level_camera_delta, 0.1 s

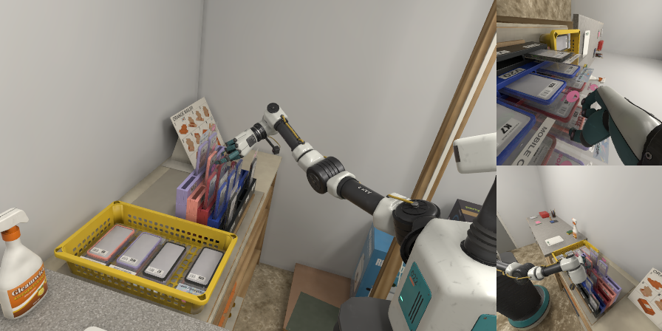R -19 539 1110, -82 56 14, -13 5 -99, 40, tips 14 21 124, 21 42 63, 3 109 126, -10 38 59, -21 38 54. Base. Camera 1650, 6 45 89, 99 -13 0

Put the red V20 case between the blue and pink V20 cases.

R497504500500499498485t500508499i500500500m501492502r500500500l501500500 B500500500
